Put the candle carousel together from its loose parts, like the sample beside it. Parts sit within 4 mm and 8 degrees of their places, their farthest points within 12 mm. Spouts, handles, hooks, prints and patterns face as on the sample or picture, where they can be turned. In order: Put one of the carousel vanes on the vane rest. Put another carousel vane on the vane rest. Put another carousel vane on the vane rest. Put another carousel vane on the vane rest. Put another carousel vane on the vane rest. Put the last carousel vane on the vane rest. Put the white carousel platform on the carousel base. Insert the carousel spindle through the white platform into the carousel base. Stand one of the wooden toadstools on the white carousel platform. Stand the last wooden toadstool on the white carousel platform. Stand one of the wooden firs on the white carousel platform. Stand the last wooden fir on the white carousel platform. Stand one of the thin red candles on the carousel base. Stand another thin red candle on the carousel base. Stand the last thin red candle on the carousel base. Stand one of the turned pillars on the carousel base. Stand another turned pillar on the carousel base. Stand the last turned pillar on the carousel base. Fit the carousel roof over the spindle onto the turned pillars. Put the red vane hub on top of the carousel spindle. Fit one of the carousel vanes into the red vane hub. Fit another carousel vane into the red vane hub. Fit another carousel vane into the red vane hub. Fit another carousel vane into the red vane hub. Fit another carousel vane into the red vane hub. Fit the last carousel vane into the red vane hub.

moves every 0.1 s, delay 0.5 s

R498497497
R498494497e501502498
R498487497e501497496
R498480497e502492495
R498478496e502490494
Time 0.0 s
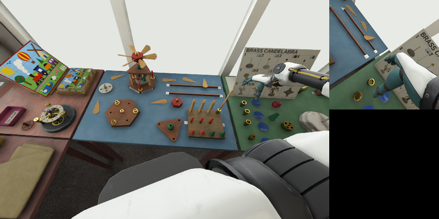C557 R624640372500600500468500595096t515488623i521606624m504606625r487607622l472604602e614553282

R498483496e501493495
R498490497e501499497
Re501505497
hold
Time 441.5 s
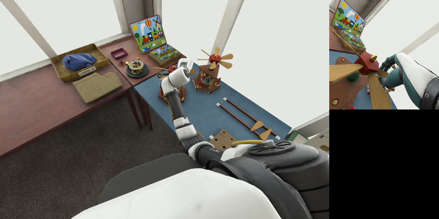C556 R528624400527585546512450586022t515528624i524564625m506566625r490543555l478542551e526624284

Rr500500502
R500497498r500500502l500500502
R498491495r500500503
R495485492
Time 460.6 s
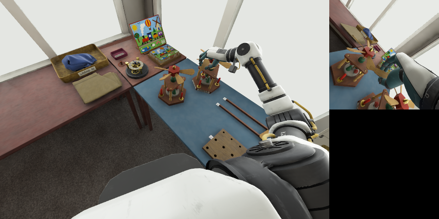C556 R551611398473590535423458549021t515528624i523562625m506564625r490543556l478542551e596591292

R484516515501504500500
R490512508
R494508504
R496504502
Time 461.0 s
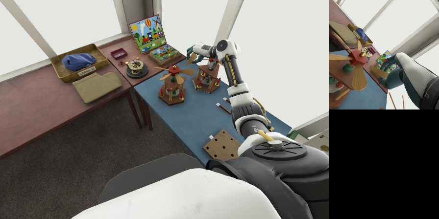C556 R536614414471586542427451548021t515528624i523562625m506564625r490543556l478542551e573601305

R498501499500501500500t502516496m499492497
R499499498
hold
hold
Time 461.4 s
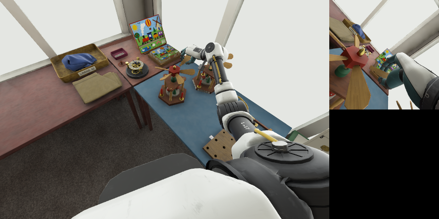C556 R530622421472585545429450550021t515528624i523562625m506564625r490543556l478542551e561602310

hold
hold
hold
R500499498
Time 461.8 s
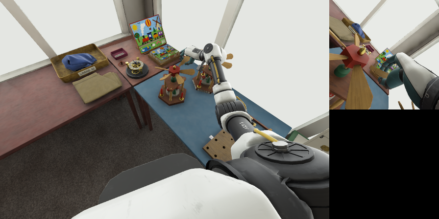C556 R529622421473585545430451551021t515527624i523562625m506564624r490543556l478542551e560602310

R501499498
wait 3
R495497493502500497500
R492496488504499495500
R492497488
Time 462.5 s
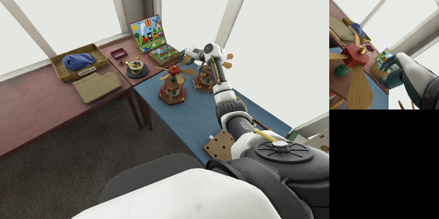C556 R530623421472585545430450551021t516527624i523562625m506564624r490543556l478542551e560602310

R494498492
R495499494
R496498495
R497496496
R498496497
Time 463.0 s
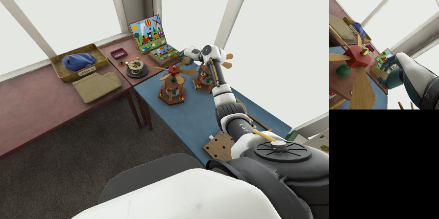C556 R528622419475585547428452549021t516527624i523562625m506564624r490543556l478542551e560605307

R498498497
R498500496
R497499496
R497497497
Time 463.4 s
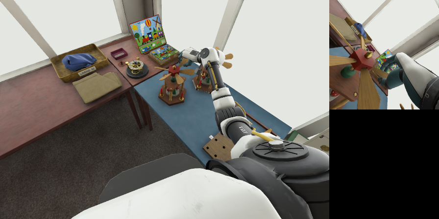C556 R526622417476585547427452549021t516527624i523562625m506564624r490543556l478542551e560607305

R497497497t500516495
R496498496
R496499496
R496499496
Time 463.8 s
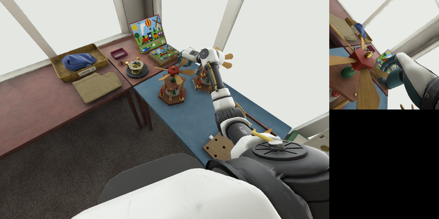C556 R526622416476585547427452549021t516527624i523562625m506564624r490543556l478542551e560607305

hold
hold
hold
hold
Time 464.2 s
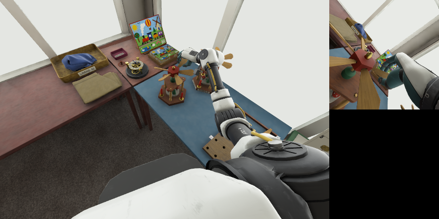C556 R525622415476585547427452549020t514527624i523561625m506564624r490543556l478542551e560608304

Rt503517496i499493498m500492497
hold
hold
R497498497501501500500
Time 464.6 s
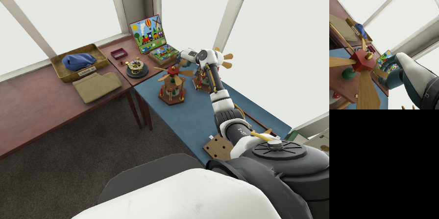C556 R524622415476585547427452549021t514527624i523561625m506564625r490543556l478542551e560608304

R496498495
hold
hold
hold
hold
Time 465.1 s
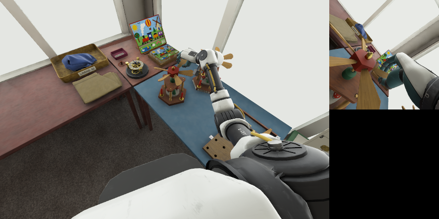C556 R524622415476585547427452549021t515527624i523562625m506564625r490543556l478542551e560608304

hold
R497499496
R495499493
R493499492
R494498493
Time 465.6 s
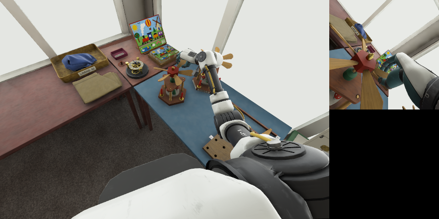C556 R523622414476584548428452549021t515527624i523562625m506564625r490543556l478542551e560609303

R496498495
hold
hold
hold
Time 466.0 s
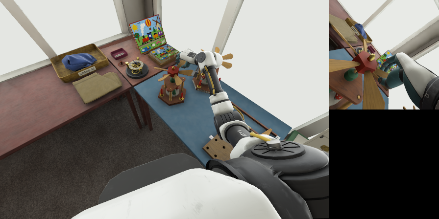C556 R523623413476584548428451549021t515527624i523562625m506564625r490543556l478542551e559610302

hold
R504500500498501502500
R509502503496503504500
R510502503496506504500
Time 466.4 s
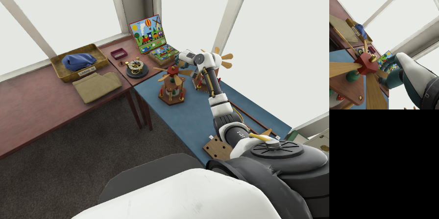C556 R521622412476584548428451549020t514528624i523562625m506564625r490543556l478542551e559611301

R508500500497509502500
R506500495498513501500
R504499492500516500500
R503498490500518500500
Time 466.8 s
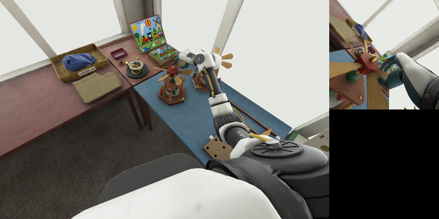C556 R523623413475585547429451551020t515528624i523562625m506564625r490543556l478542551e560610302

R502498490500518500500
R502498490501518500500
R501498490501518499500
R501498490500519499500
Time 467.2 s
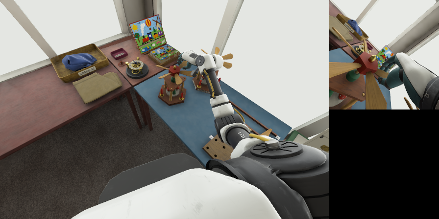C556 R526624412479586547440451563021t516528624i523562625m506564625r490543556l478542551e559614297

R500498490500519499500
R499499490500519500500
R499499490500518500500
R498499490500518499500t500516495m500491496
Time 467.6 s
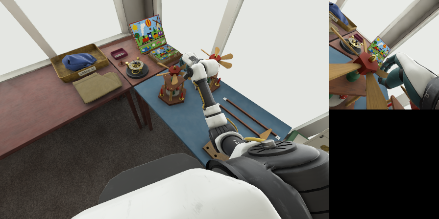C556 R528624409492586551459450576021t516528624i523562625m506564625r490543556l478542551e552620291

R498498490500518499500
R497498491500518499500
R497498492500517499500
R497498492500515500500
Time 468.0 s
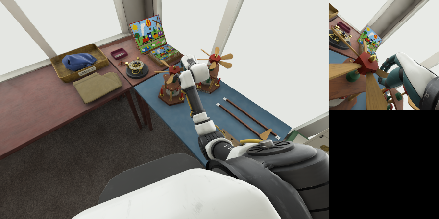C556 R529624405505586551478451584021t516528624i523562625m506564625r490543556l478542551e544623287

R497498494500511500500t501513497i500495499m500494498
R498498496500506499500t500504499i500498499m500498499
Rt500499500i500501500m500501500
Rt500497500i499503500m500503500
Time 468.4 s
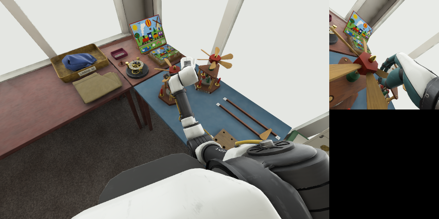C556 R529624402518586548501451587021t515527624i523562625m506564624r490543556l478542551e532625285

Rt500495500i500505500m500505500
Rt500492500i500512500m500510500r500498503l500499504
Rt500495500i500510500m500507501r500498506l500499503
Ri500506500r500499504l501498506
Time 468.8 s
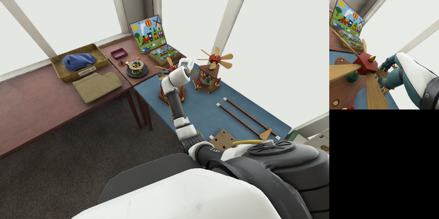C556 R528624399526586544516451586021t515527624i524562625m507564625r490543556l478542551e526624284

Rr500500502l500500503
Rr500500502l500500503
R499497498l500500502
R497491495r500500502
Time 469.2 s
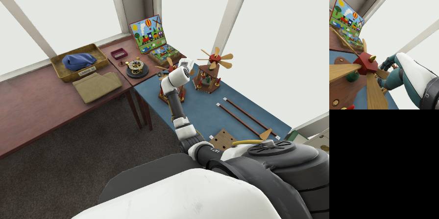C556 R528624399526586544515451586037t515520624i523571625m506573625r490542558l478541553e526624284

R495485492r500500502
R495483491r500500502l501500501
R495485492r500500502
R497491495
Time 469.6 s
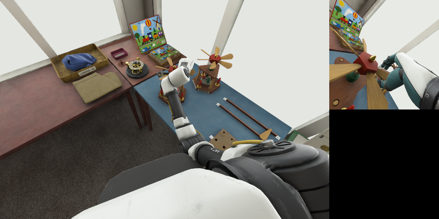C556 R528624399526586544515451586041t515519624i523574625m507575625r490541561l478540557e526624284

Rr500499501l500499501
Rr500499501
hold
hold
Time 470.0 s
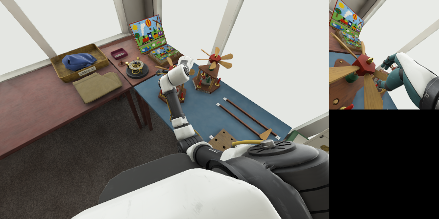C556 R527619397526586544515451586041t515519624i523574625m507575625r490541564l479540559e523624284

R514496491500507503500
R530494484500514506500
R541498479500519507500
R546505477499521507500
R547510477499522507500
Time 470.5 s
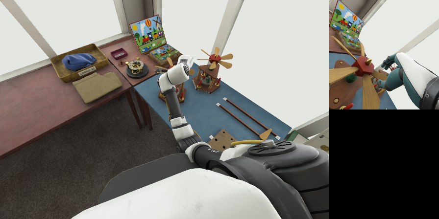C556 R527618396526586544515451586041t515519624i523574625m507575625r490540566l478539560e523624284

R547514478499522508500
R546516478499522507500
R547517478498522507500
R546517478498522506500
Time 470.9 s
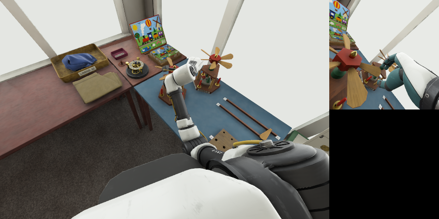C556 R540618389528588538537453580041t515519624i523574625m507575625r490540566l478539560e529625283

R546518478499522506500
R544519478499522506500
R544519478498522506500
R544518478498522505500
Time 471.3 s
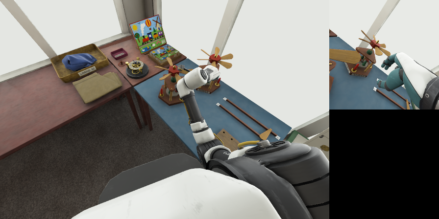C556 R563625378527592527569462561041t515519624i523574625m507575625r490540566l478539560e548626280

R545518478499523505500
R545519478499523505500
R545519477499523505500
R545518476499524505500
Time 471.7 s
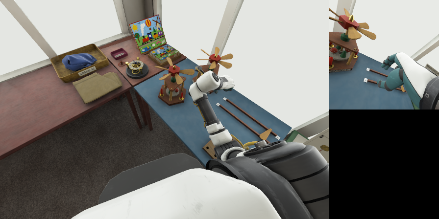C556 R582635368525595517588470536041t515519624i523574625m507575625r490540566l478539560e564623277

R544518476499524505500
R544518475499523504500
R544518475499523504500
R544518473499525505500
